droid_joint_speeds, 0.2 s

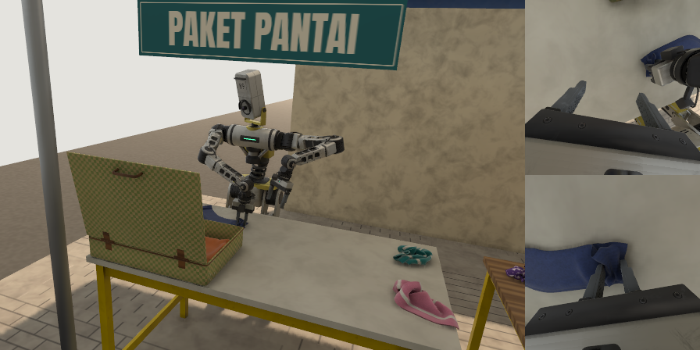R joints 77 -9 -111 69 83 -72 -105, 394 85 16, 1 -8 -100, -12 99 -8, 28. L joints 113 69 -124 117 97 -61 14, 403 265 173, 12 -22 -97, -50 -86 14, 90. Torso joints 454. Base. Camera 2054 745 808, -91 -31 -28, -34 94 6

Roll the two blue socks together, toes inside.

[0.00, 0.02, 0.00, 0.01, 0.00, 0.00, -0.01, 0.79, 0.00, 0.00, 0.00, 0.00, 0.00, 0.00, 0.00, 0.18, 0.000, 0.000, 0.000, 0.00]
